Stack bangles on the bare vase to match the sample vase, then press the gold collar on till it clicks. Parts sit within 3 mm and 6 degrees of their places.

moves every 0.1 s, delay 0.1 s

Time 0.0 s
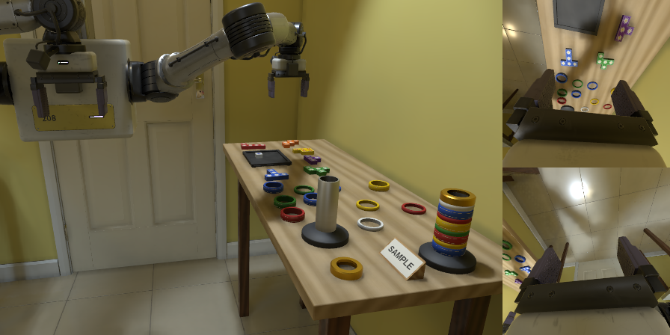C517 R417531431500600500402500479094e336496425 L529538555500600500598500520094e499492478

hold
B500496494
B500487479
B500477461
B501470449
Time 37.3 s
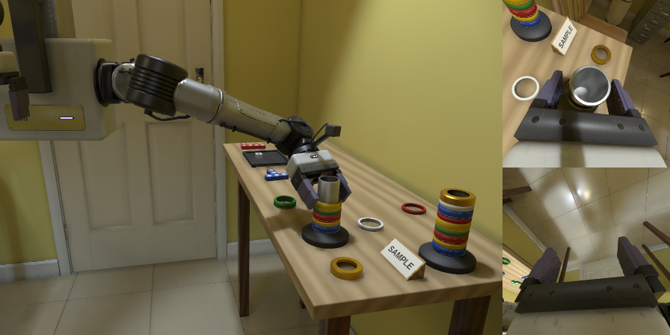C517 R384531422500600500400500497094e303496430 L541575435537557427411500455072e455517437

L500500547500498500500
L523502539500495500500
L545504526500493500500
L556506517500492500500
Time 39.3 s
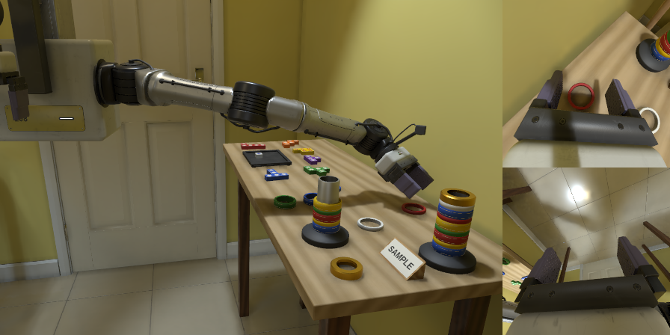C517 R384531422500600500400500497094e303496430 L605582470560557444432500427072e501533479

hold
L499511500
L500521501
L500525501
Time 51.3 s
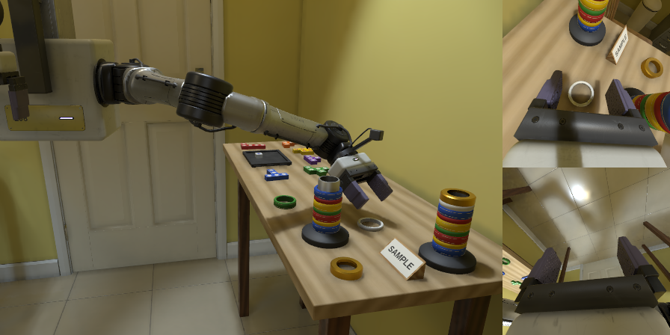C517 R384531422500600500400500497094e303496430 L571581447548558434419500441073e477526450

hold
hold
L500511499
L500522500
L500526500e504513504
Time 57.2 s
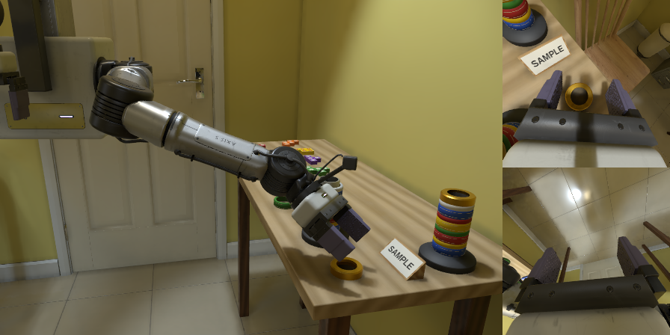C517 R384531422500600500400500497094e303496430 L547582400568557455445500416072e440527432

L501521502
L501526502
L501522501500500500472
L500515501
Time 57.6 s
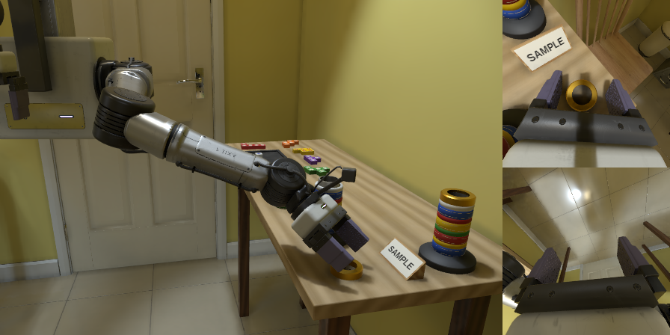C517 R384531422500600500400500497094e303496430 L548589401568557455445500416072e440534432

L500508500
Le502500500
hold
L500500500
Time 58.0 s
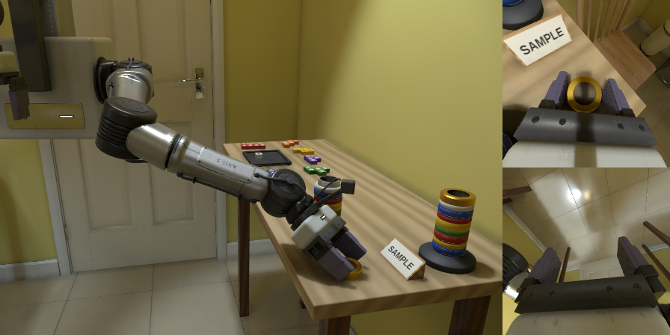C517 R384531422500600500400500497094e303496430 L548593401568557455445500416058e441537433

hold
hold
L500484501
L499467503500501500500
L499453505500503500500e496465496
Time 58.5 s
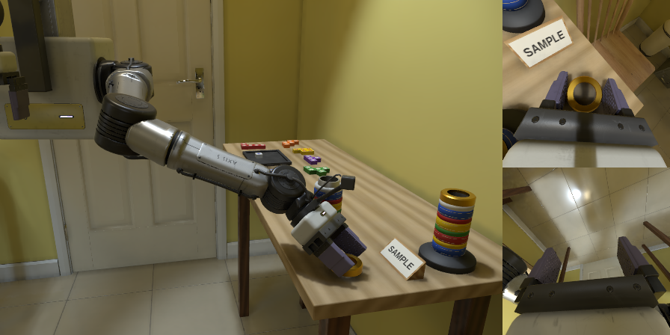C517 R384531422500600500400500497094e303496430 L548589401568557455445500417057e440536433

Re500500500 L499448509500504500500e496460498
L499445513500505500500e496460499
L498447517500506500500e497462501
L497456527500510500500e501468503
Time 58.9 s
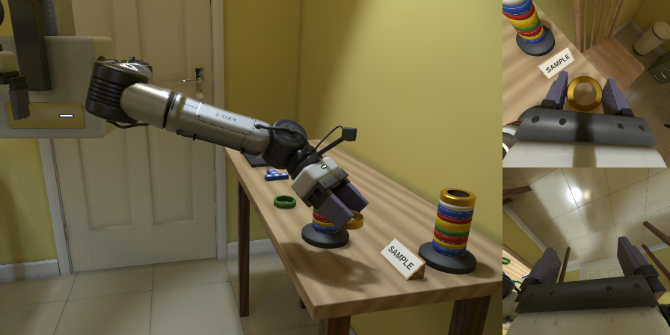C517 R384531422500600500400500497094e303495430 L547567406565557451440500420057e438520431

L495468538500515500500e507479504
L494481546500518500500e515488505
L494493548500519500500e523493507
L495501542500517500500e526496508
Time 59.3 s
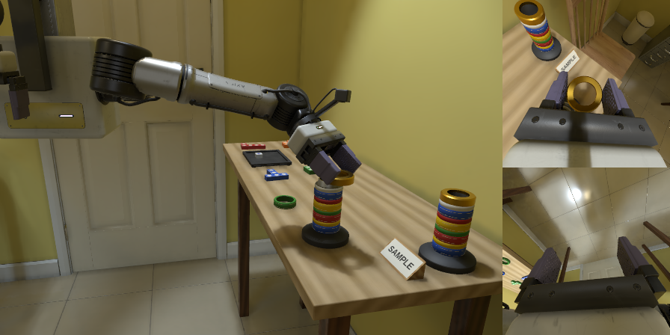C517 R384531422500600500400500497094e303495430 L544555422554557438424500435057e441510433

L496504533500513500500
L498503519500508500500
L499502507
hold
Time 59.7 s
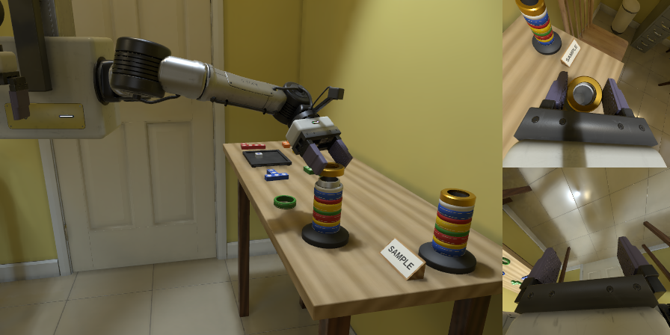C517 R384531422500600500400500497094e303496430 L543556433543557430415500448057e449510436

hold
L500506500
L501512500
L500514500
L500512500
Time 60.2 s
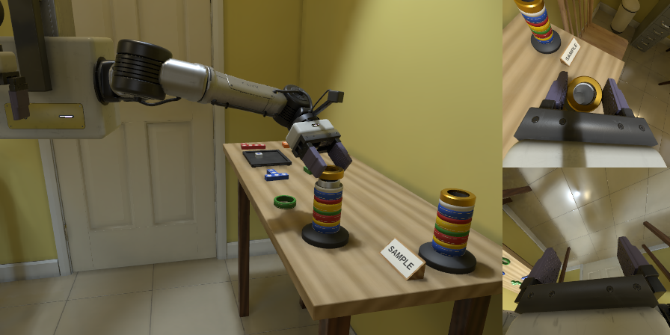C517 R384531422500600500400500497094e303496430 L543559433543557430415500448057e450511436

L500510500
L500509500
L499510500
L499513500
